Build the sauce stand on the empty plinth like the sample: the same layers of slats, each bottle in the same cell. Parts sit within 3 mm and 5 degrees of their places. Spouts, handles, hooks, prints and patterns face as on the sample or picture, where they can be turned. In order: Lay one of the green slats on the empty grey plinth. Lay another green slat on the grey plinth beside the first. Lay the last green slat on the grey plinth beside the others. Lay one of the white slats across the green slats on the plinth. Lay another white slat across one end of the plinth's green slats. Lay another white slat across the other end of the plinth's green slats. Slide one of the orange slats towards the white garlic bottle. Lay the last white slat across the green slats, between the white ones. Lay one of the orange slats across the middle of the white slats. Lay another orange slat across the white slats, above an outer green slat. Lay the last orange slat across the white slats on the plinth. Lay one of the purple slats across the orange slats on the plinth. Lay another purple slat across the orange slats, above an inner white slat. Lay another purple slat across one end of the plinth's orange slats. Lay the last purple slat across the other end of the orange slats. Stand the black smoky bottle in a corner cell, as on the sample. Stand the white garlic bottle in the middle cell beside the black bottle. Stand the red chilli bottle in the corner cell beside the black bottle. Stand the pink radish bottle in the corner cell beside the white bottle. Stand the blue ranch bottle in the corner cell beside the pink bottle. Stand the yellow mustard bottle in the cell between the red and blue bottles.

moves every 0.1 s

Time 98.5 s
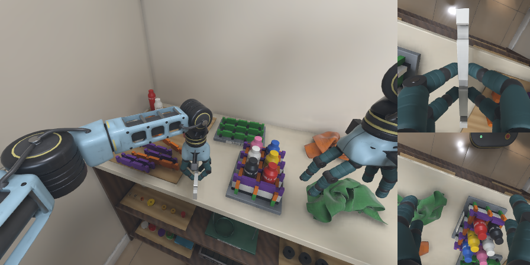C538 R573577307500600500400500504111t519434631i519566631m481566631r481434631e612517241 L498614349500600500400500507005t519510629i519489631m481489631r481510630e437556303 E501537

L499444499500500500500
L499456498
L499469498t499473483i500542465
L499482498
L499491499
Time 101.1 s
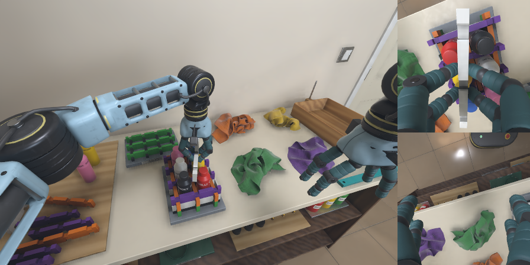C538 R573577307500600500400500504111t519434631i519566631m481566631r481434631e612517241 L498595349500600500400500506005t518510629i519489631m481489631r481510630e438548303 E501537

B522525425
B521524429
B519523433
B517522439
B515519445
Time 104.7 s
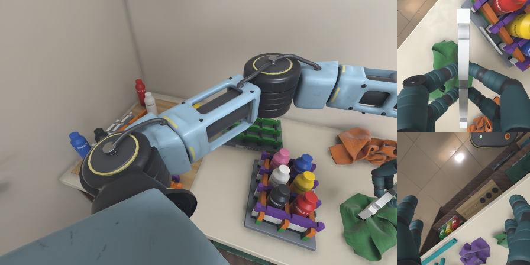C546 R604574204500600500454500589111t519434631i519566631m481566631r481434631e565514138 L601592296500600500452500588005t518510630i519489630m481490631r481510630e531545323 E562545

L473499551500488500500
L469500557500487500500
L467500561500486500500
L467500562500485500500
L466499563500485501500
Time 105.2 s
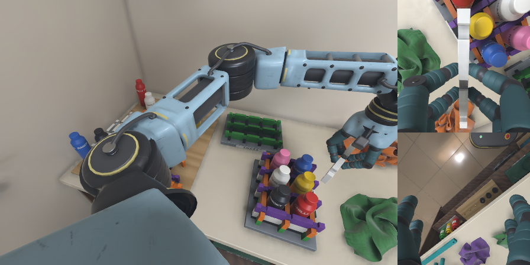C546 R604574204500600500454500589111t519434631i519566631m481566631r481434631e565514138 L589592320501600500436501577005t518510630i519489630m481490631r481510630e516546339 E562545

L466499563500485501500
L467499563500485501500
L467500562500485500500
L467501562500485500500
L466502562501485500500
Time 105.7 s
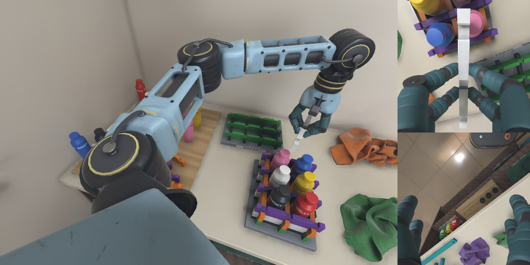C546 R604574204500600500454500589111t519434631i519566631m481566631r481434631e565514137 L575593347501600499420501561005t518510630i519489630m481490631r481510630e500548348 E562545

L466505562501485501500
L467508562501485501500
L468512561500485500500
L468516560500485500500
L469523558501486500500
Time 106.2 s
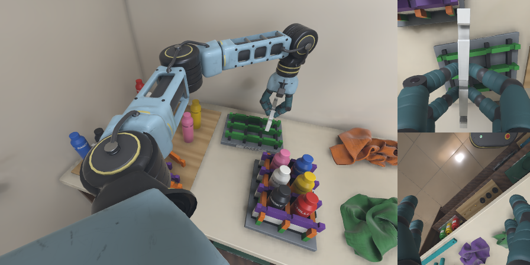C546 R604574204500600500454500589111t519434631i519566631m481566631r481434631e566514137 L562597374500600499409501542005t518510630i519489630m481490631r481510630e490550351 E562545

L471530554501487500500
L475540547501488500500
L479547538501490500500e501513501
L486550526e504514500
L491547515501496500500e504512499
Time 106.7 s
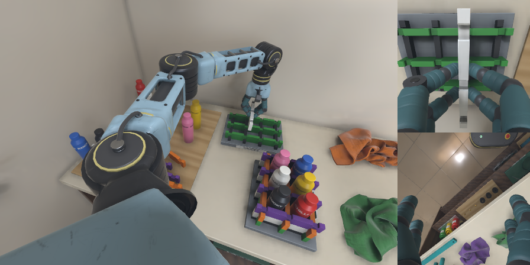C546 R604574204500600500454500589111t519434631i519566631m481566631r481434631e566514137 L553616391500600499404500528005t518510630i519489630m481490631r481510630e488555351 E562545

L496537506e506512499
L498524501
L500513499m500542462r500459464
hold
hold
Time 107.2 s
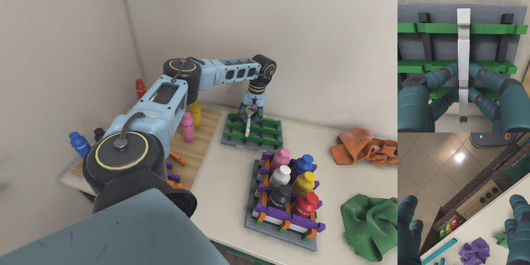C546 R604574204500600500454500589111t519434631i519566631m481566631r481434631e566514137 L553624392500600499404500526005t518510630i519489630m481490631r481510630e489559351 E562545

hold
hold
hold
L499499498
L499499497
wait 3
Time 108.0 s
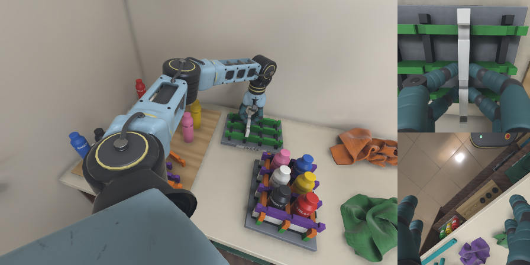C546 R604574204500600500454500589111t519434631i519566631m481566631r481434631e566514137 L553624392500600500404500527005t518510630i519489630m481490631r481510630e488559351 E562545

L498502498501501499500
L497506498
L497509498
L498511499
L499511499
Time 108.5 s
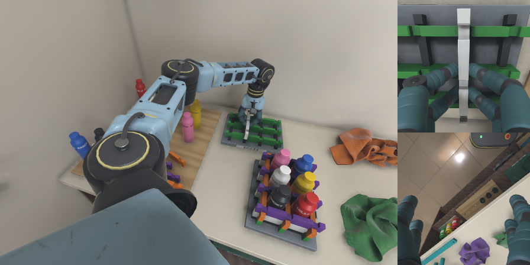C546 R604574204500600500454500589111t519434631i519566631m481566631r481434631e566514137 L552627392501600500404501527005t518510630i519489630m481490631r481510630e487559352 E562545

L499510499
hold
L499503499
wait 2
Lt500487494i500524486m500525484r500475485
Lt500501500i500501500m500501500r500501500
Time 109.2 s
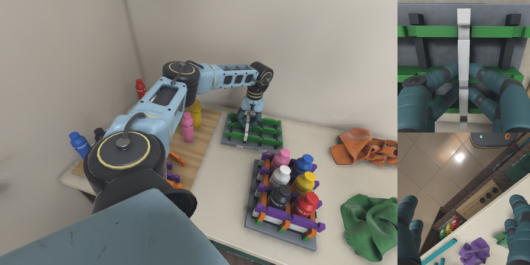C546 R604574204500600500454500589111t519434631i519566631m481566631r481434631e566514138 L552630392501600500404501527006t518511630i519489630m481489631r481511631e488560352 E562545

Lt500502500i500498500m500498500r500502500
Lt500504500i500496500m500496500r500504500
hold
hold
Li500498500m500497500r500502500
Lt500501500i500498500
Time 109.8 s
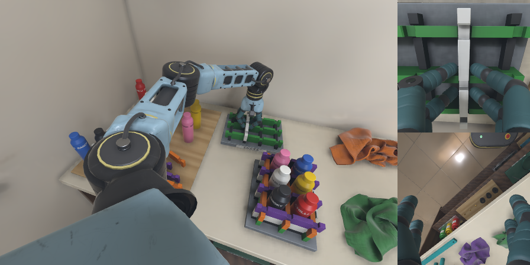C546 R604574204500600500454500589111t519434631i519566631m481566631r481434631e566514137 L552630392501600500404501527015t518515630i519484631m481484631r481516631e488560351 E562545

L499496499t500502501r500502500
L500489499i500498500
L498477499500501500500m500499500
L495461500500503500500
L488451500500507500500
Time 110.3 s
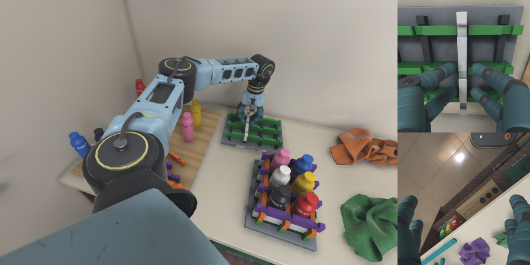C546 R604574204500600500454500589111t519434631i519566631m481566631r481434631e565514137 L551621392501600500404501529019t518517631i519482631m481483631r481518631e486558352 E562545

L481446501500513500500
L474451502500517500500
L470460503500520500500
L469469504500521500500
L470477504500521501500
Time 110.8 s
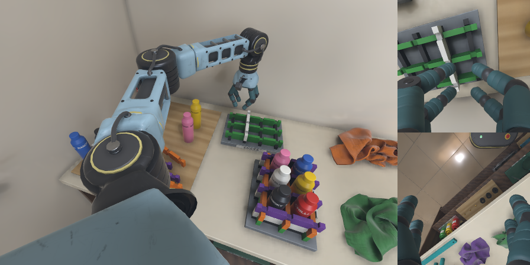C546 R604574204500600500454500589111t519434631i519566631m481566631r481434631e566514138 L541603394502600501415501553019t518517631i519482631m481482631r481518631e476553353 E562545

L470482504500520501500
L471485503500520501500
L471488503500520500500
L472490503500520500500
L472491503500519500500
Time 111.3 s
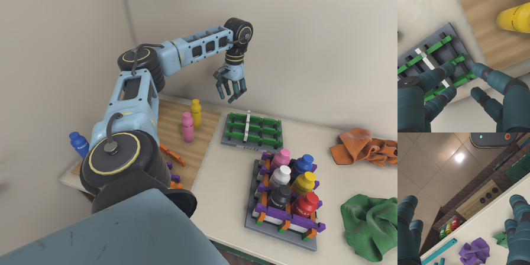C546 R604574204500600500454500589111t519434631i519566631m481566631r481434631e566514138 L529598395502600500435501576019t518517631i519482631m481482631r481518631e466552352 E562545

L472493503500519501500
L473494502500518501500
L473495502500518501500
L473495503500518500500
L473496503500519500500
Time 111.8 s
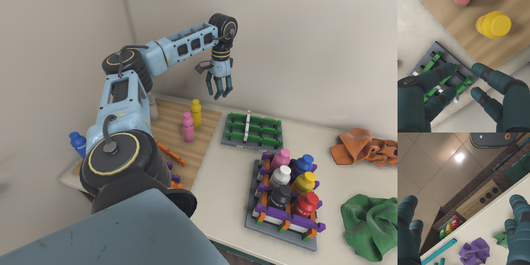C546 R604574204500600500454500589111t519434631i519566631m481566631r481434631e566514138 L517596397501600500458501591019t518517631i519482631m481482631r481518631e458553350 E562545

L473497503500518500500
L474497503500518500500
L474498502500518501500
L475498502500518501500
L474498502500517501500
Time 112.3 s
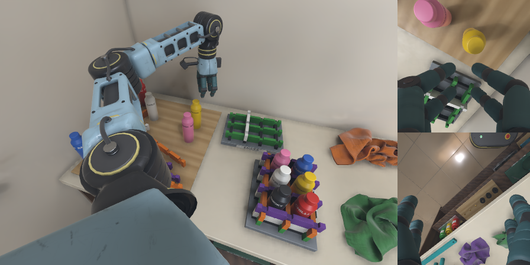C546 R604574204500600500454500589111t519434631i519566631m481566631r481434631e566514138 L507595399501600500483501599019t518517631i519482631m481482631r481518631e452554348 E562545

L475498502500517500500
L475498502500517500500
L475498502500517500500
L475497502500517500500
L475497502500517500500
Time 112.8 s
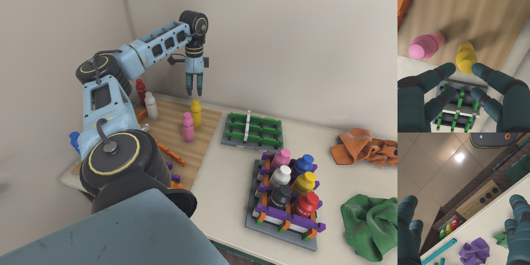C546 R604574204500600500454500589111t519434631i519566631m481566631r481434631e566514138 L496594401501600499509501600019t518517631i519482631m481482631r481518631e446555346 E562545

L475498502500517500500
L476498502501517500500
L476498502501516500500
L476498502500516501500
Re500500499 L476498502500516501500e493505495
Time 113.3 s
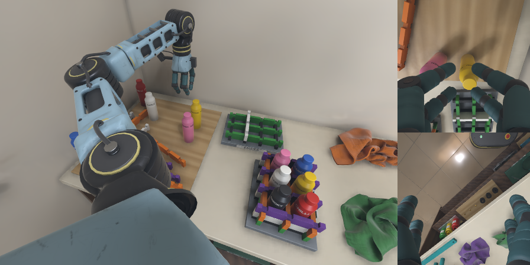C546 R604574204500600500454500589111t519434631i519566631m481566631r481434631e566514138 L486594402500600499533501595019t518517631i519482631m481482631r481518631e441555343 E562545

L476497503500517500500
L477497502500517500500
L476498502500516500500
L477498502501516500500
L476498502501516500500
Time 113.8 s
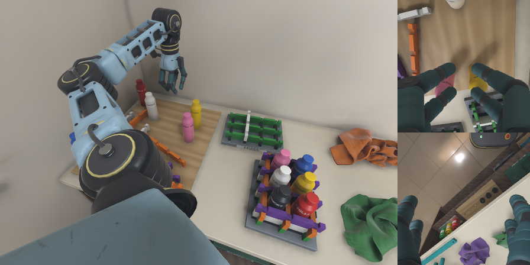C546 R604574204500600500454500589111t519434631i519566631m481566631r481434631e566514138 L476593404501600499555500584019t518517631i519482631m481482631r481518631e438557341 E562545

L477498502501516500500
L477498502500516500500
L477498502500516500500
L477497502500515501500
L477498502500515501500
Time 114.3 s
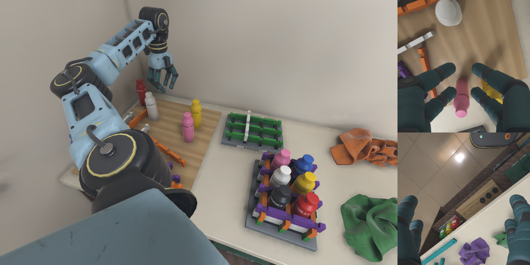C546 R605574204500600500454500589111t519434631i519566631m481566631r481434631e566514138 L467593405500600499573500569019t518517631i519482631m481482631r481518631e435557339 E562545

L477498501500515500500
L481498501501513500500
hold
hold
L498499499500501500500
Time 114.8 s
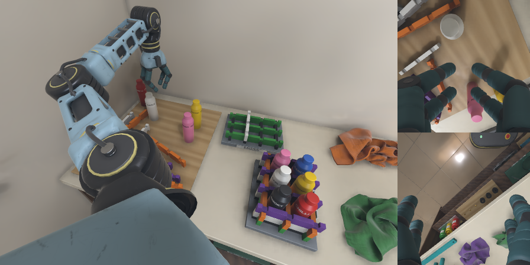C546 R605574204500600500454500589111t519434631i519566631m481566631r481434631e566514138 L461593406500600500581500558019t518517631i519482631m481482631r481518631e433557338 E562545

hold
hold
L492498499500505500500
L485498500500510500500
L479498501500514500500
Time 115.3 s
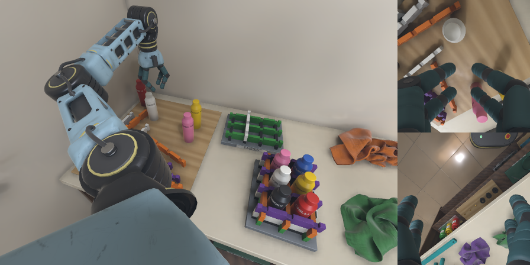C546 R605574204500600500454500589111t519434631i519566631m481566631r481434631e566514138 L458592407500600499585500552019t518517631i519482631m481482631r481518631e433557337 E562545

L478499502500515500500
L478500502500515500500e498502497
L478500502501516500500e498503499
L478500501501516500500
L478501501501515500500
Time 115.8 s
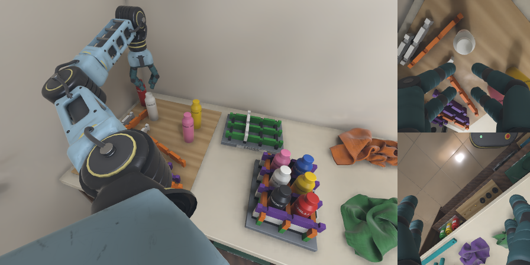C546 R605574204500600500454500589111t519434631i519566631m481566631r481434631e566514138 L449593408501600499595500531019t518517631i519482631m481482631r481518631e432557336 E562545

L478502501500515500500
L478503502500515501500
L478504502500515501500
L478505502501515500500
L478506502501515500500
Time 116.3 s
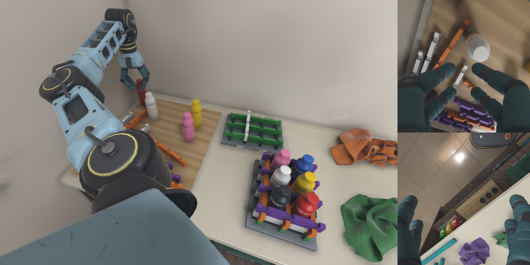C546 R605574204500600500454500589111t519434631i519566631m481566631r481434631e566514138 L439595410500600499600500509019t518517631i519482631m481482631r481518631e431557336 E562545

L478507501501515500500
L478508501500515500500
L479510501500514500500
L479512502500514500500
L479515502501514501500
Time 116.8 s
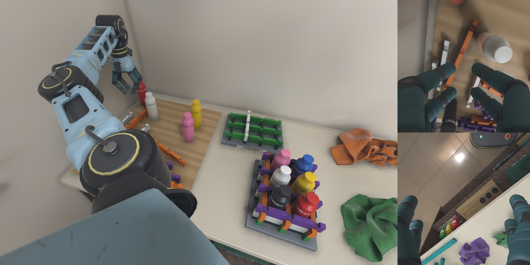C546 R605574204500600500454500589111t519434631i519566631m481566631r481434631e566514138 L430599411501600499599499488019t518517631i519482631m481482631r481518631e431557336 E562545

L479519502501515501500
L479524501501515500500
L480529501500514500500
L482534501500512500500e504509502
Re500500500 L486536501501510500500
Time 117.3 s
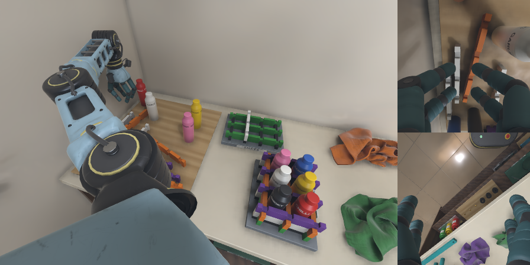C546 R605574204500600500454500589111t519434631i519566631m481566631r481434631e566513138 L422611412500600499595500468019t518517631i519482631m481482631r481518631e432557337 E562545

L490536500501507500500e503511501
L493534499501504500500
L496533499
L498527499500501500500
L499520499
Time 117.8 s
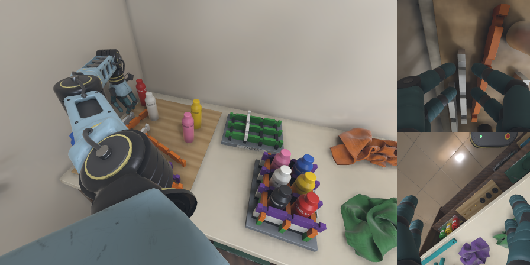C546 R605574204500600500454500589111t519434631i519566631m481566631r481434631e566514138 L420626412500600499593500463019t518517631i519482631m481482631r481518631e434562338 E562545

L499511499
hold
hold
hold
hold
L500494498t500502500i500499500m500499500r500501500
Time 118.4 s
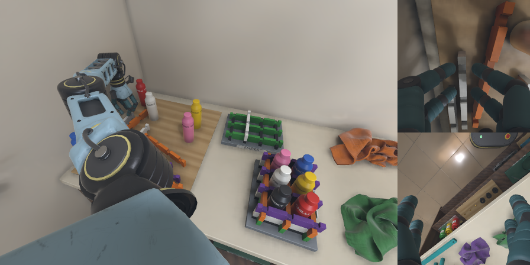C546 R605574204500600500454500589111t519434631i519566631m481566631r481434631e566514138 L420628413500600500593500463019t518517631i519482631m481482631r481518631e435562338 E562545

L501488496
L503484491501500501500t500501500m500499500
L505482487501500502500
L507483484501500503500
L508486482501500503500
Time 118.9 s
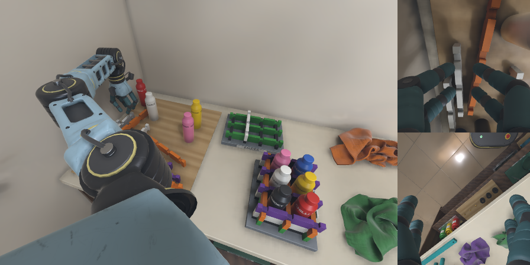C546 R605574204500600500454500589111t519434631i519566631m481566631r481434631e567514138 L422622409498600501593503463021t518519631i519481631m481481631r481518631e428561333 E562545

L510490481501499503500e481501477
L510493481502499504500e483504480
L511495480502499504500e484502479
L512496480502500504500e486500481
L513497478502499505500e487499481
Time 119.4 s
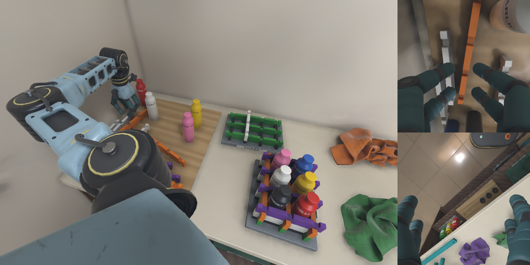C546 R605574204500600500454500589111t519434631i519566631m481566631r481434631e567514138 L426619401491600504593510464021t518519631i519481631m481481631r481518631e421561324 E562545

L514498477501499505500
L515499476502499506500
L515500476502499506500
L515501474502499507500
L514501473502499507500e492498485
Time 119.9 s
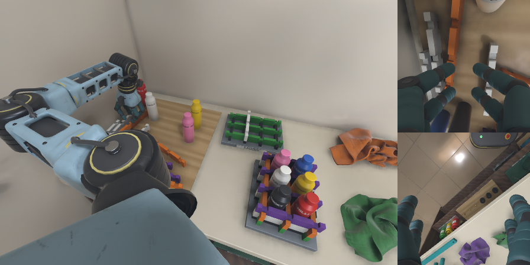C546 R605574204500600500454500589111t519434631i519566631m481566631r481434631e567514138 L432620391481598507592520466021t518519631i519481631m481481631r481518631e416560316 E562545

L514502471502499508500e492498484
L513503469503499508500e493500484
L512504466503499509500
L510507464503499509500
L507513464503499510500
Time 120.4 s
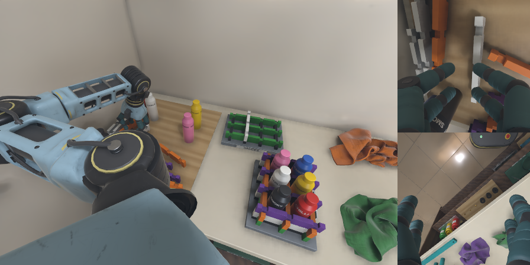C546 R605575204500600500454500589111t519434631i519566631m481566631r481434631e567514138 L437622378468594512589534468021t518519631i519481631m481481631r481518631e412559309 E562545

L504519466502499509500e495498487
L501520476e497500492
L500518487500500503500
L500511495500500501500
L500506499
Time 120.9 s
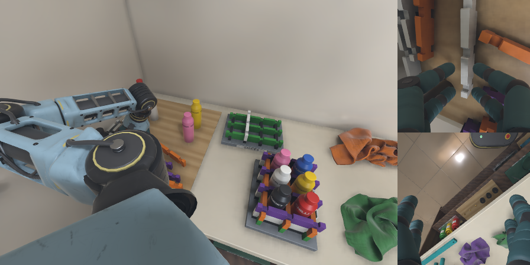C546 R605574204500600500454500589111t519434631i519566631m481566631r481434631e566514138 L437628370461591513586541469021t518519631i519481631m481481631r481519631e411558306 E562545

hold
hold
hold
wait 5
L497503501
L494506501e500494501
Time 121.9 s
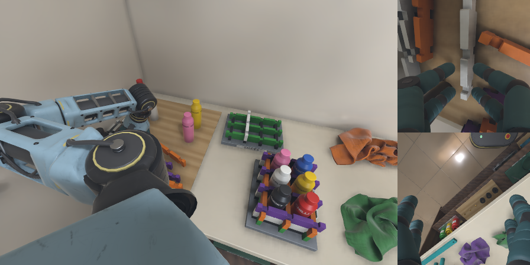C546 R605574204500600500454500589111t519434631i519566631m481566631r481434631e566514138 L437629371462591513586541469021t518519631i519481631m481481631r481519631e411558307 E562545

L493513501e501489505
L494517501
L497517500
L499514500
hold
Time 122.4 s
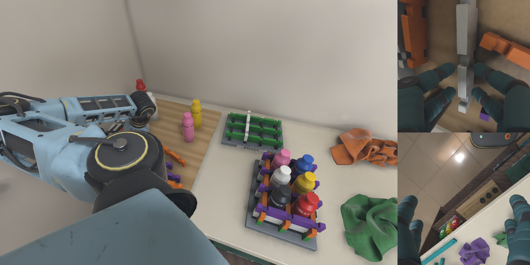C546 R605574204500600500454500589111t519434631i519566631m481566631r481434631e566514138 L435636371462591513586541469021t518519631i519481631m481481631r481518631e412556309 E562545

L500504499
hold
hold
hold
Lt500495500i500504500m500505500r500496500
hold
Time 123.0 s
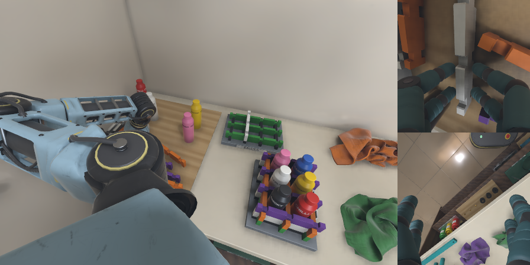C546 R605574204500600500454500589111t519434631i519566631m481566631r481434631e566514138 L435637371462591513586541469017t518516631i519483631m481483631r481517631e412556309 E562545

Lt500495500i500504500m500505500r500496500
Lt500495500i500504500m500505500r500496500
Lt500499500i500504500m500505500r500496500
Li500499500m500500499r500495500
Lt500488495i500517493m500517492r500483493
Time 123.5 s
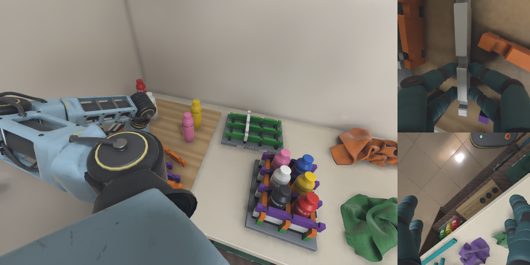C546 R605574204500600500454500589111t519434631i519566631m481566631r481434631e566514138 L435637371462591513586541469011t518513631i519486631m481487631r481513631e412556309 E562545

Lt500476487i500533480m500533479r500468479
Lt500470480i500542467m500543466r500459466
Li500540468m500541467
L500498499t500472482
L500493499
